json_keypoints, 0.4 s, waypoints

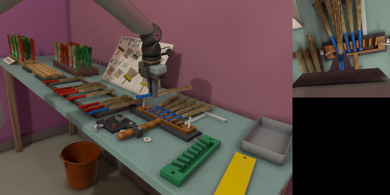R 646 262 105, 14 9 -99, 54 -84 0, 12. Camera 513 -521 373, 13 93 -34, 99 -11 8
{"arm": {"points": [629.0, 250.4, 223.7, 637.0, 275.2, 105.4, 654.6, 247.9, 105.3]}}

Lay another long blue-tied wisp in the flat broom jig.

{"arm": {"points": [720.3, 211.5, 212.5, 732.4, 231.2, 94.3, 742.9, 213.7, 94.2]}}
